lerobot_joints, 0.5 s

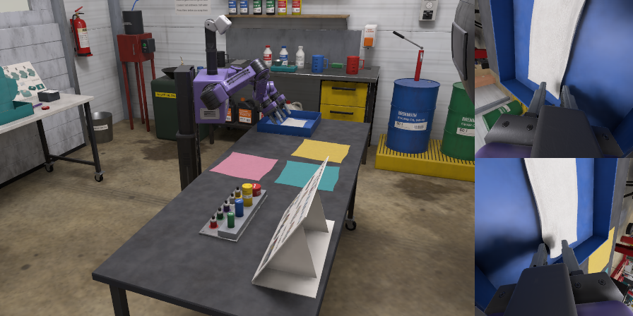R joints 121 -13 58 101 -70 -84 66, 438 73 51, 56 -20 -80, 76 -27 60, 31. L joints 75 79 92 130 -107 -61 -32, 499 242 50, 56 -20 -80, -75 27 -60, 31. Torso joints 673. Base. Camera 305 -2227 817, -5 91 -40, 100 5 -2
{"right_j1.pos": 121.4, "right_j2.pos": -13.4, "right_j3.pos": 58.4, "right_j4.pos": 100.7, "right_j5.pos": -70.1, "right_j6.pos": -84.2, "right_j7.pos": 65.9, "right_grip.pos": 33, "left_j1.pos": 75.4, "left_j2.pos": 78.7, "left_j3.pos": 92.0, "left_j4.pos": 129.6, "left_j5.pos": -106.9, "left_j6.pos": -61.3, "left_j7.pos": -32.5, "left_grip.pos": 33, "t1.pos": 672.9, "forward.pos": 0.0, "left.pos": 0.0, "turn_left.pos": 0.0}

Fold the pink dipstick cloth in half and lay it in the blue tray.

{"right_j1.pos": 121.3, "right_j2.pos": -2.3, "right_j3.pos": 67.3, "right_j4.pos": 98.8, "right_j5.pos": -56.3, "right_j6.pos": -87.1, "right_j7.pos": 51.1, "right_grip.pos": 45, "left_j1.pos": 86.9, "left_j2.pos": 71.7, "left_j3.pos": 95.3, "left_j4.pos": 123.0, "left_j5.pos": -75.8, "left_j6.pos": -87.6, "left_j7.pos": -31.5, "left_grip.pos": 45, "t1.pos": 673.9, "forward.pos": 0.0, "left.pos": 0.0, "turn_left.pos": 0.0}
